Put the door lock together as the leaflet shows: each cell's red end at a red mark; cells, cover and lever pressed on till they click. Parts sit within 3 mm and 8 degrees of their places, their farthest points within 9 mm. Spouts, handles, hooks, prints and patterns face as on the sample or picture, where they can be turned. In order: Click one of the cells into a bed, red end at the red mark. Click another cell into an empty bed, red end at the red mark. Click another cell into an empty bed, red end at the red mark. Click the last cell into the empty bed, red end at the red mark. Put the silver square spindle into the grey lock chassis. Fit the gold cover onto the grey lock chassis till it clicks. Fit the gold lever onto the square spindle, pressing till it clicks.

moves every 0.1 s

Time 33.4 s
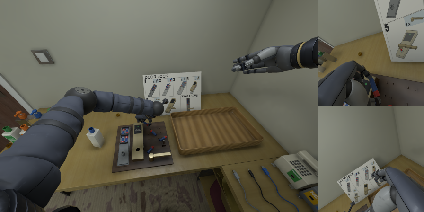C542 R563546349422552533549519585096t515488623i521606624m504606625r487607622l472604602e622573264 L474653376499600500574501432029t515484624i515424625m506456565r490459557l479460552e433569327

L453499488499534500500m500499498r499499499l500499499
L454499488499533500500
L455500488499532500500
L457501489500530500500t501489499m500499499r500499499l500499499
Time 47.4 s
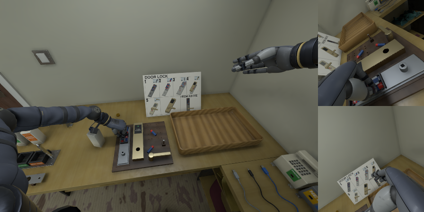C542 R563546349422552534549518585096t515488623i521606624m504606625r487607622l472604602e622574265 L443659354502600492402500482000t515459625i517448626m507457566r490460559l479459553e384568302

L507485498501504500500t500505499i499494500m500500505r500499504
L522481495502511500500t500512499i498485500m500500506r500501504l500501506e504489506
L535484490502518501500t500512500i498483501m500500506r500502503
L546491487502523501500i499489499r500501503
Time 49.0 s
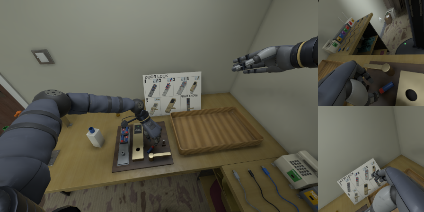C542 R563546349422552534549519585096t515488623i521606624m504606625r487607622l472604602e622573264 L489652341499600500420499561011t515472625i515434626m507457574r490460566l479461559e413568322

L493518491
L493523491500500499500e497509497
L495522493
L498518496
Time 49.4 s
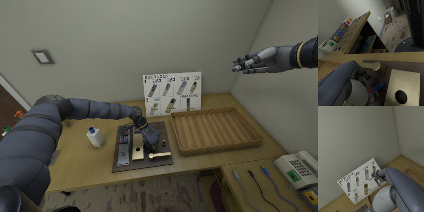C542 R563546349422552533549519585096t515488623i521606624m504606625r487607622l472604602e622573264 L486662338500600500420500561011t515472625i515434626m507457574r490460566l479461559e412572320

L499513498t500495500i500505500
L500507500t500494500
L500503500i501506500
Lt500495500i501506500
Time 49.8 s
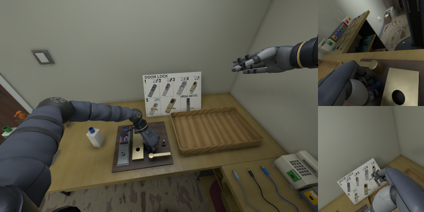C542 R563546349422552534549519585096t515488623i521606624m504606625r487607622l472604602e622573264 L486665338500600500421500561004t515467625i516439626m507457574r490460566l479461559e413574320

Lt500495500i501506500
Lt500499500i501507500
Lt500495498i501506498
Lt501490497i502510496m500500498r500499498l500500498
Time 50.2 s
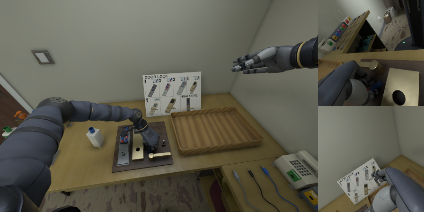C542 R563546349422552534549519585096t515488623i521606624m504606625r487607622l472604602e622573264 L486664338500600500420500561002t515466625i516442626m507457574r490460566l479461559e413574320

Lt501485495i502513494m500500497r500500497
L499499500m500500497l501500497
L499490500500499500500t501485495i502514495m500500497r500500497
L498480501500498500500m500500497r500500497l501499498
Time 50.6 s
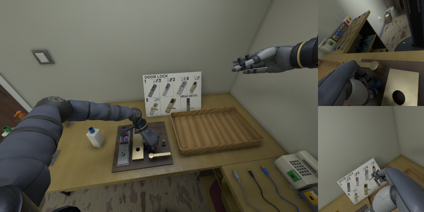C542 R563546349422552533549519585096t515488623i521606624m504606625r487607622l472604602e622573264 L486662338500600500420500560001t515465624i516442626m507457570r490460562l479460556e412573320

L489476505500492500500m500500497l500499498
L476478509500485500500m500500497r500500497l500500498e470483487
L463484515500478499500m500500497l500500498e462484480
L456491518500472499500e461487476
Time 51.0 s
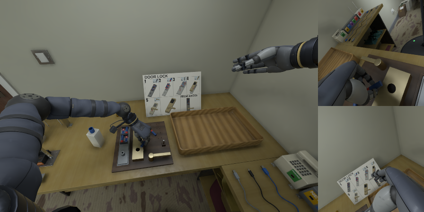C542 R563546349422552533549519585096t515488623i521606624m504606625r487607622l472604602e622573264 L474654343501600501407500538001t515465624i516442626m507457566r491460559l479460554e401567315

L452496520500469500500m500500497r500499498l500499498
L452499520500470500500
L455500519500472500500
L461502517500475500500t502486495m500499498r499499498l500499499
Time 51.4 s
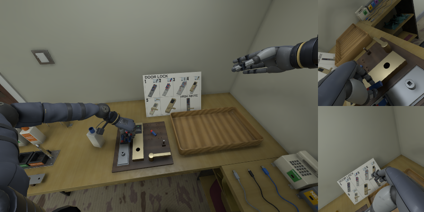C542 R563546349422552533549519585096t515488623i521606624m504606625r487607622l472604602e622574264 L455653351501600501400501495001t515465624i516442626m507456564r491459557l478459552e386565303

L473505511500482500500
L484507506500490501500
L494505503500496501500r500498499e499498499
Le502497503
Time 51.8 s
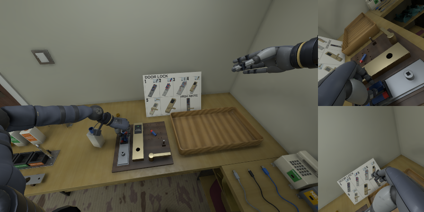C542 R563546349422552534549519585096t515488623i521606624m504606625r487607622l472604602e622573264 L448655353500600501402500481001t515465624i516441626m507455563r490457556l478458551e383564299

hold
hold
L500503499502499500500
L500506499503497500500
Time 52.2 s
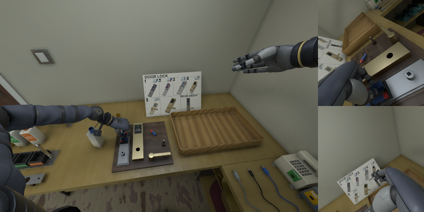C542 R563546349422552534549519585096t515488623i521606624m504606625r487607622l472604602e622573264 L449656353500600502402501480001t515465624i516441626m507455563r490457556l478458551e383564300

L501507499503497500500
L501506500503498500500
L500506500
L500505500t502490497i501511497
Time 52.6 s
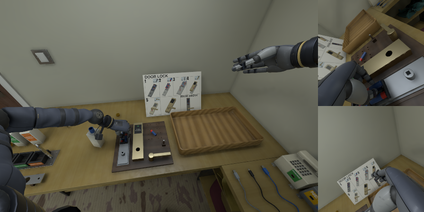C542 R563546349422552534549519585096t515488623i521606624m504606625r487607622l472604602e622573264 L449659353500600505403501478001t515465624i516441626m507455563r490457556l478458551e383565299

Lt500497499i500504499
L500500500t500501500i500499500
L500498500t500502500i501498500
L500497500t500503500i500497500
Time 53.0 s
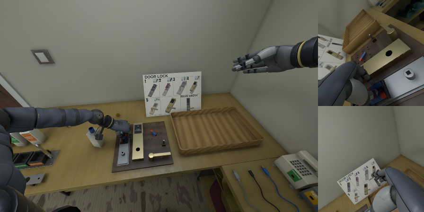C542 R563546349422552533549519585096t515488623i521606624m504606625r487607622l472604602e622573264 L449659353500600505403501478004t515467624i516439626m507455563r490457556l478458551e383565299

L500496499t500503500i500497500
L500495499t500495500i500506499m499501512r500503510l501503508
L500495499
Lr500502509
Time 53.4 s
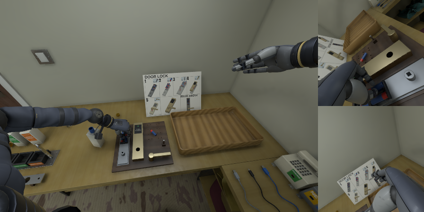C542 R563546349422552534549519585096t515488623i521606624m504606625r487607622l472604602e622573264 L449657353500600505403501478000t515464624i516444625m506457573r490460564l479461558e383564299

Lt500495500i500505500
L500501500t500496500i500504500l500500501
L500504500t500496500i501504500
L500507500t500498499
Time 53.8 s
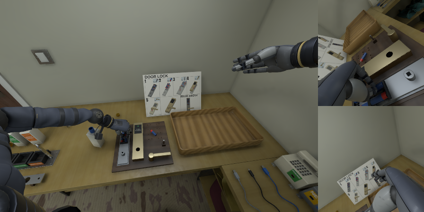C542 R563546349422552534549519585096t515488623i521606624m504606625r487607622l472604602e622573264 L449658353500600505403501478000t515460625i517447626m506457574r490460566l479461560e383564299

L500509500t500492497i501508497m500500498r500500498l500500499
L499511499t501487495i502512495m500500497r500500497l501500497
L499513500t501485495i502513495
L499514500m500500497r500500497l501499497
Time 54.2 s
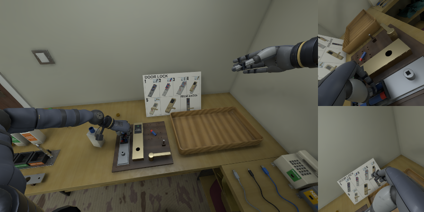C542 R563546349422552534549518585096t515488623i521606624m504606625r487607622l472604602e622573265 L449659354500600506403502477000t515460624i517449625m506456572r490460563l479461557e383566300

L499513499499500501500m500500497r500500497l501500497
Lm500500497
Lm500500497r500500497l500500498
hold
L499510499t502486495m501500498l500500498
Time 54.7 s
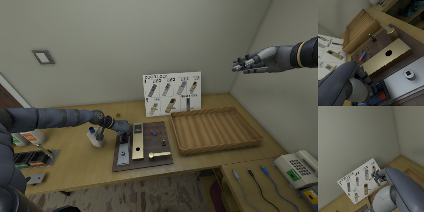C542 R563546349422552534549518585096t515488623i521606624m504606625r487607622l472604602e622573265 L449659354500600506403501477000t515460624i517449625m506456568r490460560l479461554e383566301

L502497500499499500500t501492497i501506497m501500500r500500501l501500500
L509483503500497500500t500503499i499494500m500500504r500499503l501501502
L525479511500491500500t500512500i498486500m500500506r500500504l500500506
L538484515499486500500i498486501m499500506r500501503l500500505e520487522
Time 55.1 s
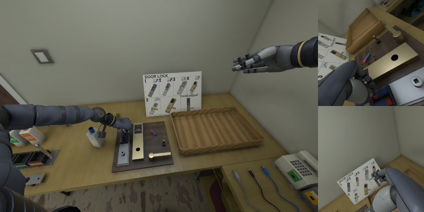C542 R563546349422553533549519585096t515488623i521606624m504606625r487607622l472604602e623573264 L454654355499600506404501471000t515463624i516445625m506457571r491460562l479461556e385562301

L544491516498484499500r500501503e527489527
L543496517498484499500m500500502e534489530
Re500500500 L542498518498484499500i500498500l500500501e534494527
Re500499500 L542499518498483499500r499499501e530508521
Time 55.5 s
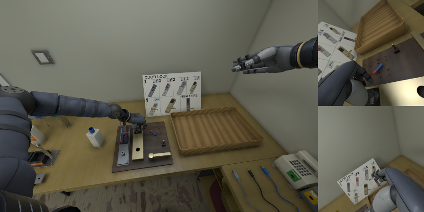C542 R563546349422552534549519585096t515488623i521606624m504606625r487607622l472604602e622573264 L472652363499600503413501450011t515471624i515435626m506456574r491461565l479461559e397558313

L540500516498483499500t500501500e526515516
L532499514499486499500r500499501e522515512
L522499510500491499500e516511508
L510500505500495499500
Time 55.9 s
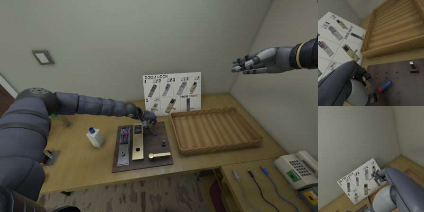C542 R563547349422552534549519585096t515488623i521606624m504606625r487607622l472604602e622574264 L486653369500600500425500434012t515472624i515434626m506456575r490460566l479461560e407564319

L502500502
L499500500500500500500
hold
hold
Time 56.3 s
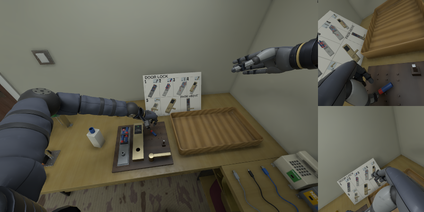C542 R563547349422553534549519585096t515488623i521606624m504606625r487607622l472604602e623574264 L487653369500600500425500433012t515472624i515434626m506456575r490460566l479461560e408565319

L504509496
L507518493
L507523492
L505522494500499500500
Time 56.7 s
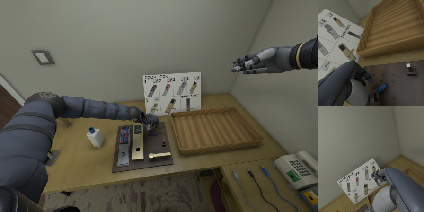C542 R563547349422552534549519585096t515488623i521606624m504606625r487607622l472604602e622574264 L489659367500600500425500433012t515472624i515434626m506456575r490460566l479461560e409569319

L502519496
L501514499t500496500i500505500
L500507501i500506500
L500503500t500496500i500506500
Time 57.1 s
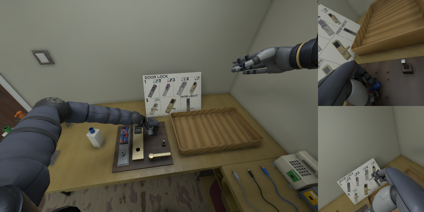C542 R563547349422552534549519585096t515488623i521606624m504606625r487607622l472604602e622574264 L490665366500600500426500433008t515470624i515438626m506456575r490460566l479461560e411574319

Lt500496500i501506500
Lt500496500i501507499
Lt500496500i501507499
Lt501498499i501505498
